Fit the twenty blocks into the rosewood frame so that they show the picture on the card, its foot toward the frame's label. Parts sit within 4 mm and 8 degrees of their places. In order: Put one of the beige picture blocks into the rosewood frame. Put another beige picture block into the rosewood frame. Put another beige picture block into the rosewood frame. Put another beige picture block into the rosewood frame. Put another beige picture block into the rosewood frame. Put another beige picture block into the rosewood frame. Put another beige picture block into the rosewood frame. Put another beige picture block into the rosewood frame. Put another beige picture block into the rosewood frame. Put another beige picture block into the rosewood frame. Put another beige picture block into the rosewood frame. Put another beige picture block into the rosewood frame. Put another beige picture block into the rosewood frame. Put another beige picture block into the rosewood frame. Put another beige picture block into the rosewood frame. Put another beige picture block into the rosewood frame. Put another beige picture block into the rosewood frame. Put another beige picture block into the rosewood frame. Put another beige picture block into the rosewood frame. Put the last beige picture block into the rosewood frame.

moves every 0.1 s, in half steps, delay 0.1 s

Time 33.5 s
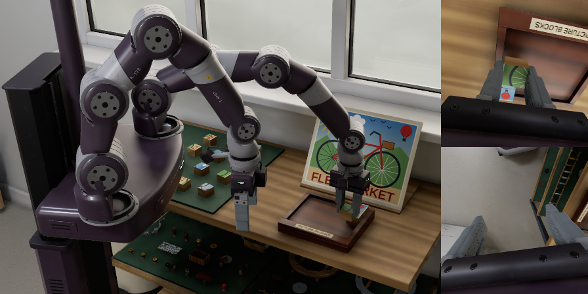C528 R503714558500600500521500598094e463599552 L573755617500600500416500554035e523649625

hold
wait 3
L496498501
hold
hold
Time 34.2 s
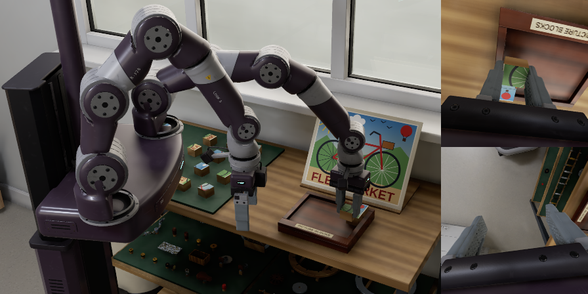C528 R503714558500600500521500598094e463599552 L573755617500600500416500554035e523649625

hold
L498508498
L497518496
L498524498
L500528502
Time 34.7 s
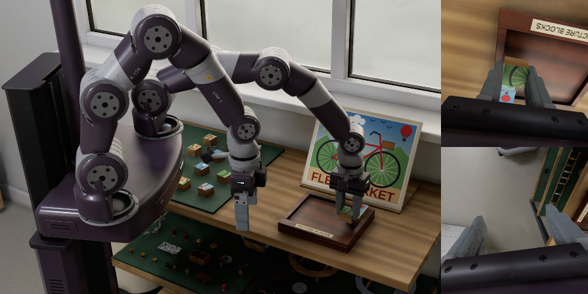C528 R503714558500600500521500598094e463599552 L573757617500600500416500554035e524651625

L504526501
L504522499
L502514498
L500508498500500500515
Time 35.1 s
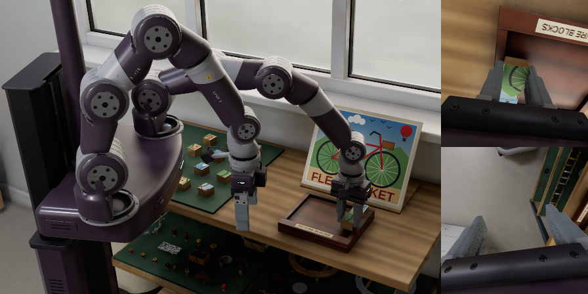C528 R503714558500600500521500598094e463599552 L574763617500600500416500554035e525657625

hold
hold
hold
hold
hold
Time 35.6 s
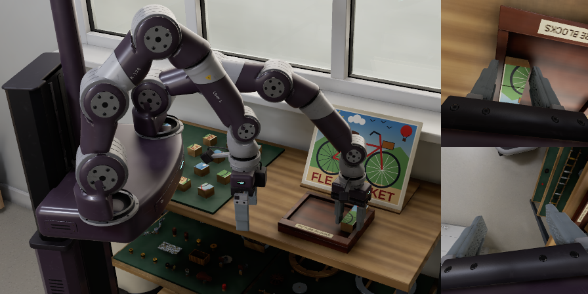C528 R503714558500600500521500598094e463599552 L574764617500600500416500554050e525658625

L498484500
L494470503
L479456511500504500500
L459450522500508500506
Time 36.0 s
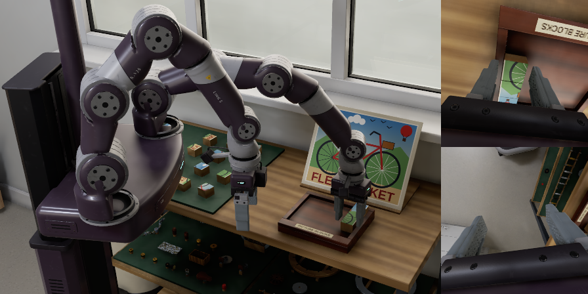C528 R503714558500600500521500598094e464599552 L573760617500600500416500555050e524655625

L429466540500516500500
L403484554500526500500
L390494562500534502500
L384498567500542502500
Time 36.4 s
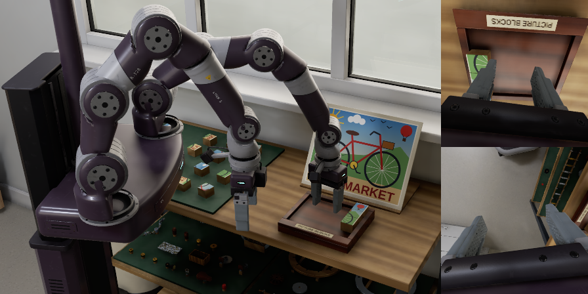C528 R503714558500600500521500598094e464599552 L557754627501600500426501567056e519640630

Re500500500 L382498567500550502500e478458544
L382498565500554502500
L382498563500554502500
L382498565500556502500
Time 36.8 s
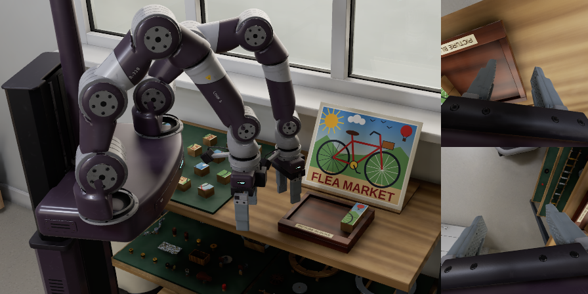C528 R503714558500600500521500598094e464599551 L532754641501600499456501590056e513630639

L382498565500556502500
Re498500500 L382498563500556502500e470494573
Re496502501 L384498563500556500500e463498584
L386498565502556500500
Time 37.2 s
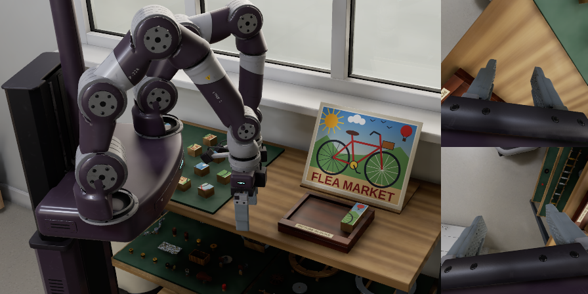C528 R503714558500600500521500598094e464599551 L507754656501600499497501600056e507627654

L384502565502556502500
L384504565502554502500
L386506563502548502500
L386508563502542502500
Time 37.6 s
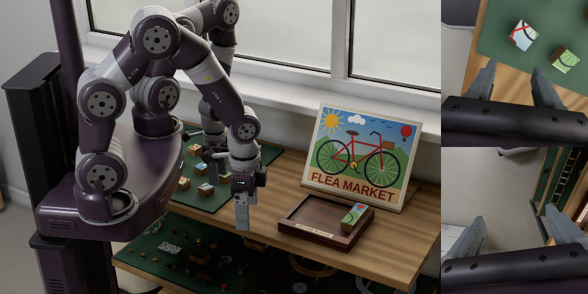C528 R503714558500600500521500598094e463600551 L482755671501600499537501593056e492628677

L391508560502534502500
L403508554504526501500
L431506538505516503500
L461502522503508504500
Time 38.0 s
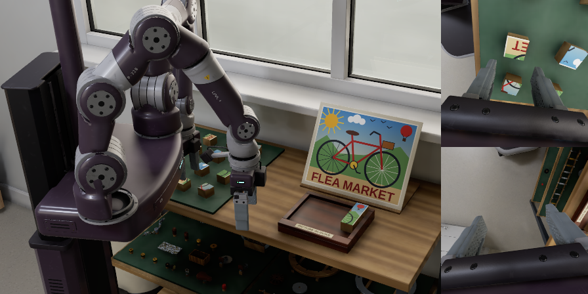C528 R503713558500600500521500598094e463600551 L460757684502600499558500581056e464631696

L483500508
hold
L498500500
hold
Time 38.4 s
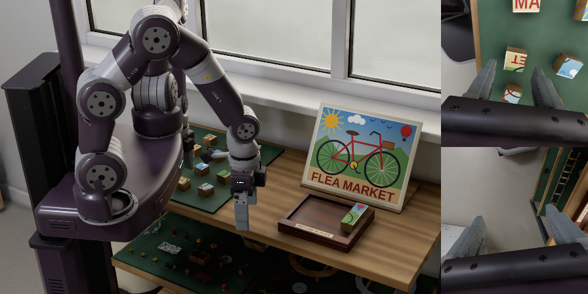C528 R503713558500600499521501598094e463600551 L456757686500600500560500580056e458631697

L498502500
L498516500
L498534500
L498542500
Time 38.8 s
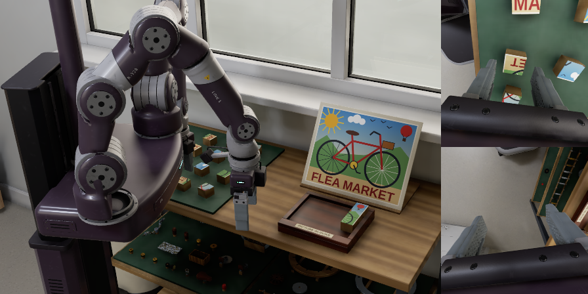C528 R503713558500600499521500598094e463600551 L456760686500600500560500580056e458633698

L498538500500500500494
L500524498
L500508498502500500479
hold
